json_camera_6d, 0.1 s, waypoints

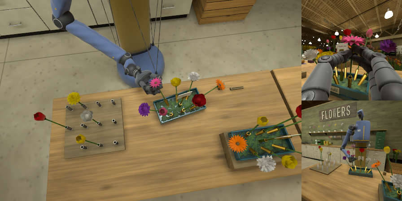R 38 -69 854, 59 47 -66, -72 67 -17, 0, tips 0 -11 176, 15 10 178, -15 11 177. Base. Camera 1711, -1 -35 -94
{"arm": {"position": [0.038, -0.069, 0.854], "rotation": [-0.363, -0.572, -0.735, -0.718, 0.675, -0.171], "gripper": 0.000, "thumb": [0.000, -0.011, 0.176], "index": [0.015, 0.010, 0.178], "middle": [-0.015, 0.011, 0.177]}, "base": [0.000, 0.000, 0.000]}

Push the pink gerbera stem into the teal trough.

{"arm": {"position": [0.042, -0.064, 0.861], "rotation": [-0.361, -0.572, -0.736, -0.718, 0.675, -0.172], "gripper": 0.000, "thumb": [0.000, 0.002, 0.171], "index": [0.015, 0.001, 0.174], "middle": [-0.015, 0.002, 0.173]}, "base": [0.000, -0.001, 0.000]}
